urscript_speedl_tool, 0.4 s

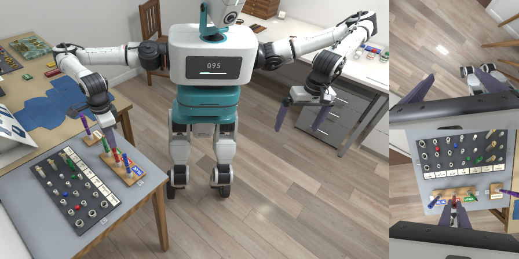R -286 674 590, 0 100 0, -54 0 84, 15. L 388 590 610, 0 100 0, -100 0 -5, 128. Base. Camera 831, 3 71 70, 100 -4 0

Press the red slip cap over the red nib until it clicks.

speedl(in_tool([0.000, 0.000, 0.025, 0.00, 0.00, 0.00]), a=5) # right
rq_move(255) # right
speedl(in_tool([0.000, 0.000, 0.000, 0.00, 0.00, 0.00]), a=5) # left
rq_move(0) # left
set_base([0.000, 0.000, 0.000])
